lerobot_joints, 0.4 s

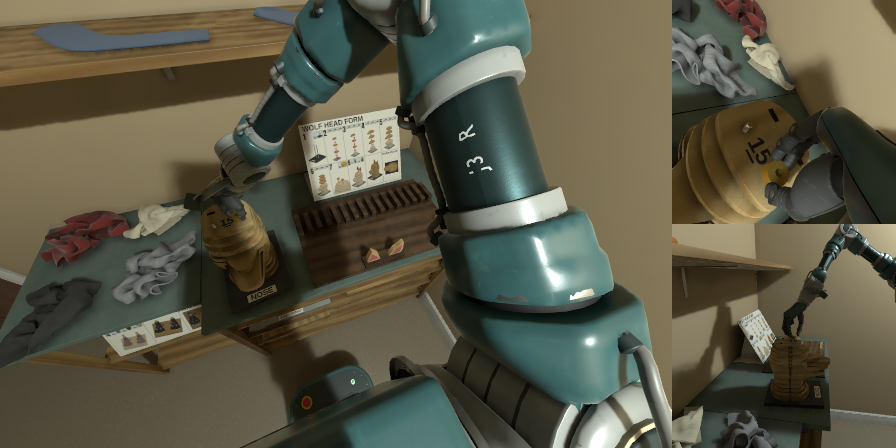R joints 128 3 -145 102 78 -15 73, 546 87 281, -1 -1 -100, 80 60 -1, 21, tips 15 28 125, 24 63 126, 6 64 126, -10 43 56, -22 42 51. Torso joints 805. Base. Head -20 53. Camera 123 -26 718, 56 -21 -80, -34 -94 0
{"j1.pos": 128.2, "j2.pos": 3.1, "j3.pos": -144.8, "j4.pos": 101.7, "j5.pos": 77.9, "j6.pos": -14.7, "j7.pos": 73.2, "grip.pos": 21, "thumb_x.pos": 15.3, "thumb_y.pos": 28.0, "thumb_z.pos": 124.5, "index_x.pos": 24.0, "index_y.pos": 63.4, "index_z.pos": 126.0, "middle_x.pos": 6.4, "middle_y.pos": 63.6, "middle_z.pos": 125.6, "ring_x.pos": -10.0, "ring_y.pos": 43.1, "ring_z.pos": 56.1, "little_x.pos": -21.8, "little_y.pos": 42.0, "little_z.pos": 50.7, "t1.pos": 805.2, "forward.pos": 0.0, "left.pos": 0.0, "turn_left.pos": 0.0, "pan.pos": -20.1, "tilt.pos": 53.3}

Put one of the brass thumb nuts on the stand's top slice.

{"j1.pos": 121.0, "j2.pos": 6.1, "j3.pos": -131.4, "j4.pos": 102.6, "j5.pos": 70.1, "j6.pos": -45.1, "j7.pos": 97.8, "grip.pos": 5, "thumb_x.pos": 17.2, "thumb_y.pos": 37.7, "thumb_z.pos": 121.5, "index_x.pos": 23.0, "index_y.pos": 56.5, "index_z.pos": 123.8, "middle_x.pos": 6.4, "middle_y.pos": 59.5, "middle_z.pos": 123.6, "ring_x.pos": -10.0, "ring_y.pos": 43.1, "ring_z.pos": 57.1, "little_x.pos": -21.3, "little_y.pos": 41.6, "little_z.pos": 51.0, "t1.pos": 805.3, "forward.pos": 0.0, "left.pos": -0.1, "turn_left.pos": 0.0, "pan.pos": -20.0, "tilt.pos": 53.2}
